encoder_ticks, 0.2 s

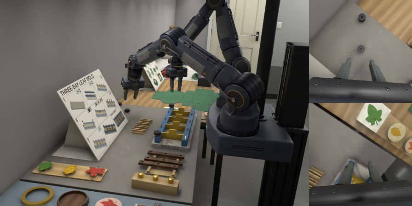R joints -23 21 -47 120 -5 38 35, 360 -322 132, 0 0 -100, -79 -61 0, 36. L joints -32 74 4 54 -19 43 -11, 587 -205 103, 23 -31 -92, -82 -58 -1, 44. Torso joints 590. Base. Camera 191 1263 570, 17 -94 -31, -98 -19 3
1791,2292,1514,3409,1994,2479,2441,36,1680,2891,2098,2658,1835,2539,1918,44,590,0,0,2048

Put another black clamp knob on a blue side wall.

1790,2293,1514,3409,1995,2480,2443,36,1636,2965,2042,2558,1849,2528,2064,44,590,0,0,2048
